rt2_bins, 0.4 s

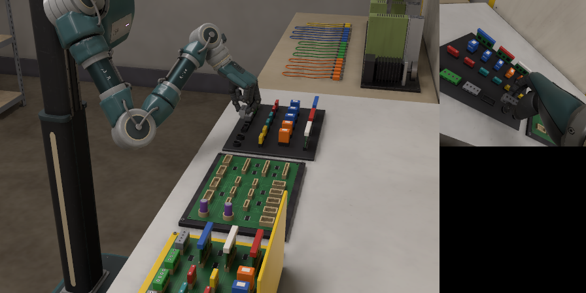R 462 22 91, 1 0 -100, 100 1 1, 13, tips 15 33 124, 24 61 125, 7 61 125, -10 40 63, -21 39 57. Base. Camera 791 -1431 697, -24 87 -44, 96 26 0

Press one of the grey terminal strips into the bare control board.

0 129 54 129 128 128 128 253 128 128 128 128 127 127 127 127 128 128 129 124 128 128 125 128 128 128
